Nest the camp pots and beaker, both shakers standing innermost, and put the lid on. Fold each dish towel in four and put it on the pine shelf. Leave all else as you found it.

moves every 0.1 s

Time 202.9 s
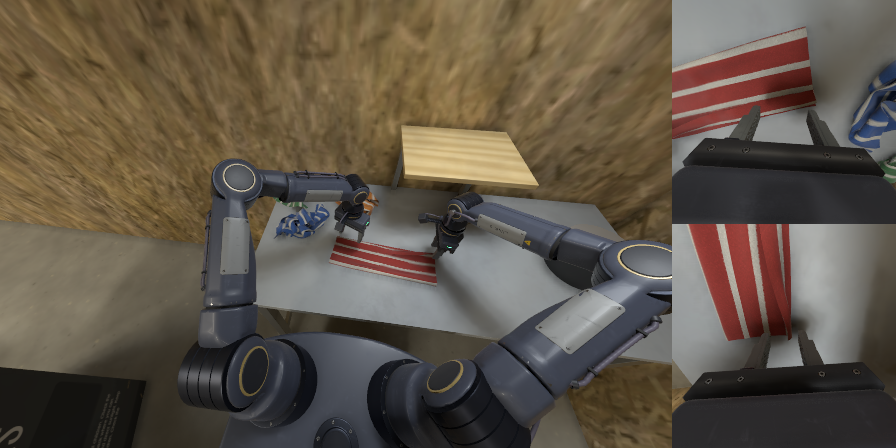C551 R588666354499600500520500598040e621577289 L514664369500600500419500558061e449576338 E508552

L493493501501519500500
L493494501501519500496
L493496501500519500500
L493498502500519500500
L492500501500519500500
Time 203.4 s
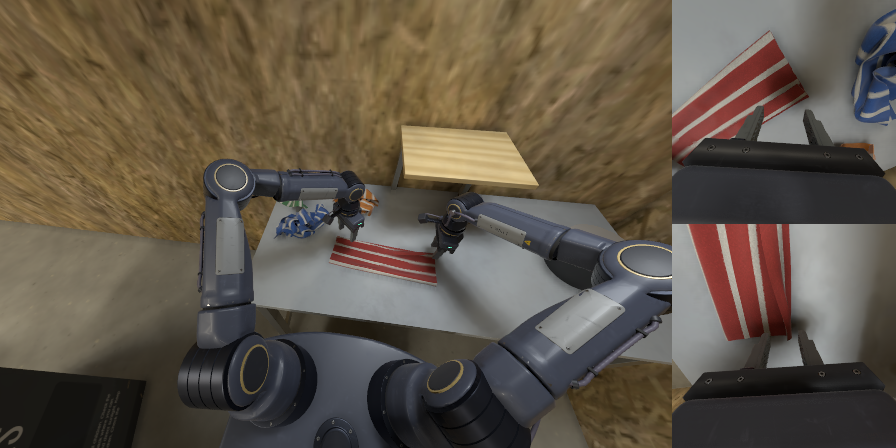C551 R588666354499600500520500598040e621577289 L511663370500600500443500582057e445576338 E508552

L493501501500519500495e492507502
L493501501500519500500e492508502
L493501501500519500497e492508502
L493501500500519500500e493505501
L493501500500519500497
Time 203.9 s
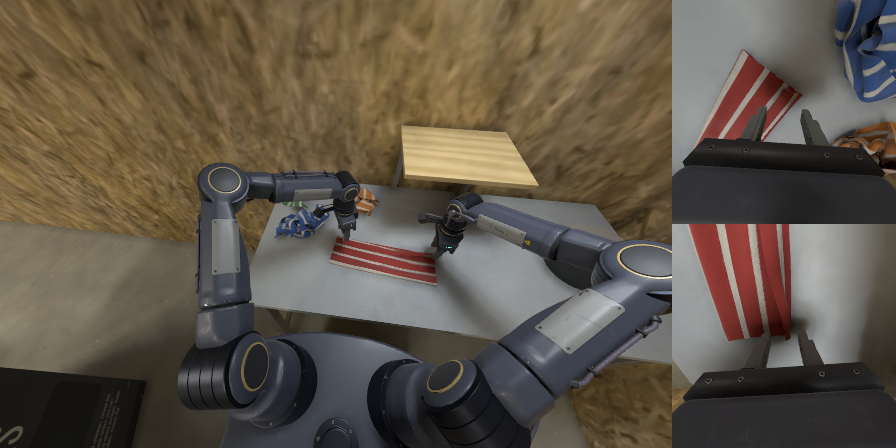C551 R588666354499600500520500598040e621577289 L508664371500600500474500596046e441579338 E508552

L493502501500519500500
L493501501500519500497
L492501501500519500500
L492501501501518500500
L493501501501517500500
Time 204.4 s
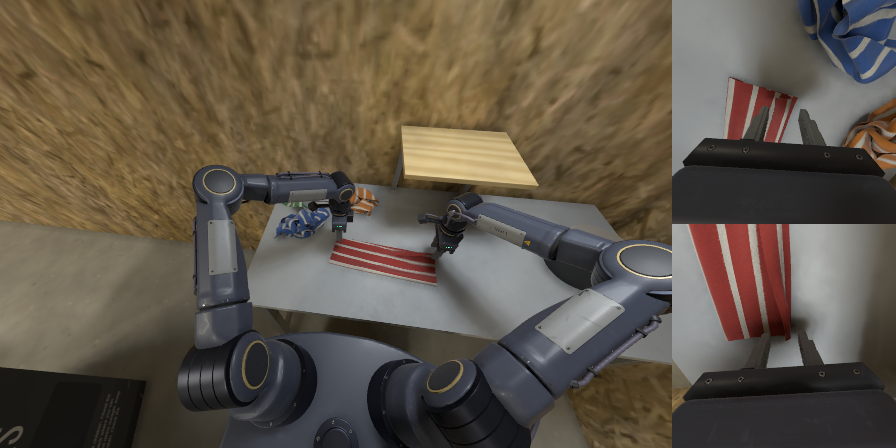C551 R588666354499600500520500598040e621577289 L504665372500600500507500600043e438580338 E508552

L494500501500516500497
L495500500500513500500e495507501
L497500500500508500500
hold
L499499500500501500500
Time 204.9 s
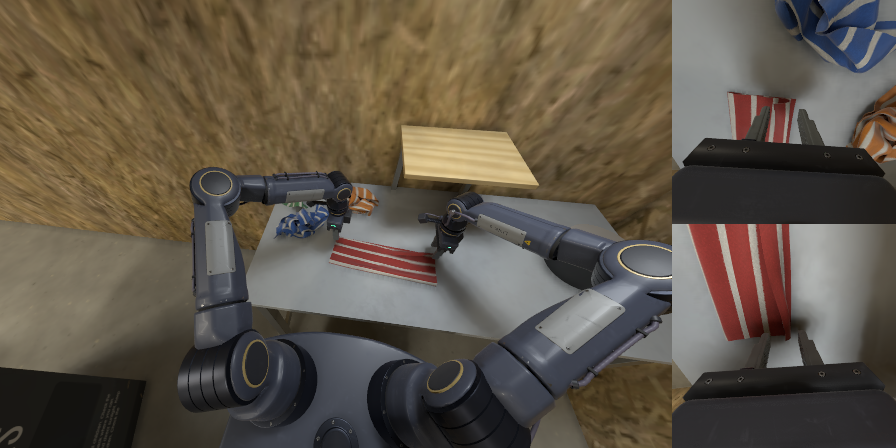C551 R588666354499600500520500598040e621577289 L503665372500600500523500597040e436581338 E508552

L499500499
hold
hold
R499500499501500499500 L499500499503500499500
R500500499503500499500 L500500499506500498497
R500500499505500499500 L500501498510500497500
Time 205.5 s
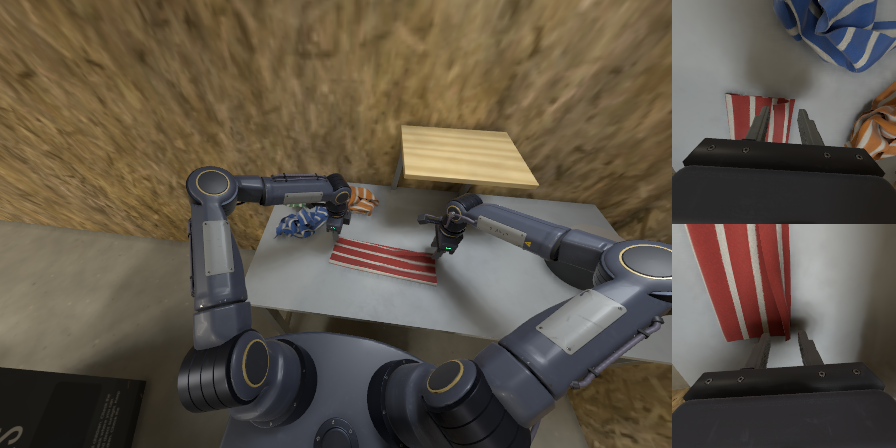C551 R588666354500600503520497598040e621576289 L503665372502600506523494597040e435580337 E508552

R500500499507500499497 L500502497514500497500
R500500499507500498500 L500502496516500496500
R500500499507500498500 L500502496517500496496
R500501499507500498500 L500501497516500496500
R500501499508500498500 L501501496516500496500e499492496
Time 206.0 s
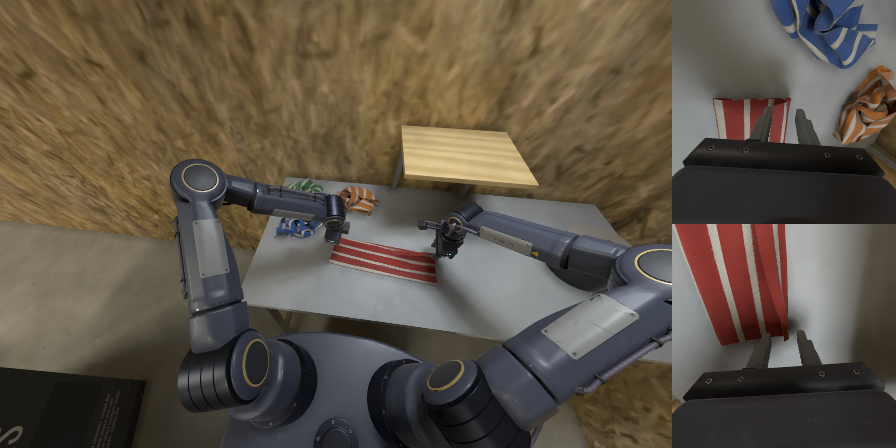C551 R588667354503599514519486597037e622574285 L503666371507595531522469592033e433573334 E508552

R500500499508500498500 L500501496516500496500
R499500499507500499497 L500502496517500496496
R499502500506499499500 L500501496516500496500
R500504501505500499500 L501502496515500496500
R500507501 L500504498511500497500
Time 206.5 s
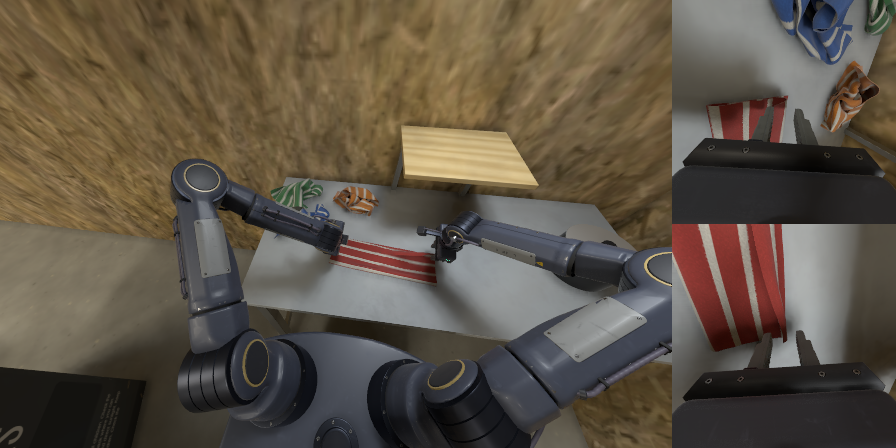C551 R588668354505597525519474595034e622572283 L503668369514581557519441579029e433573334 E508552

R500509501 L501507500506500498500
R500510502 L501509502
R500509502 L500509503501500500500
R500507502 L500507503
R500505501 L501504504
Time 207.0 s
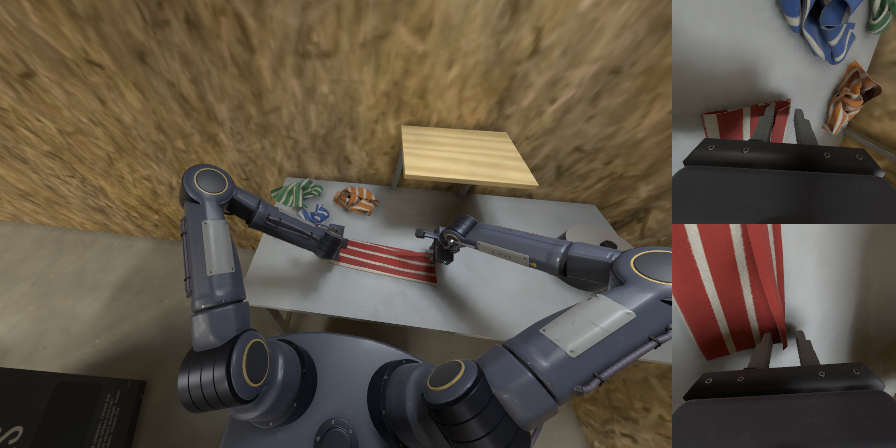C551 R589673355505597526519474595034e623575285 L504672370514579560518439577029e433578336 E508552

L502501506
R499500499 L501500506
L501499505
L500499503
hold
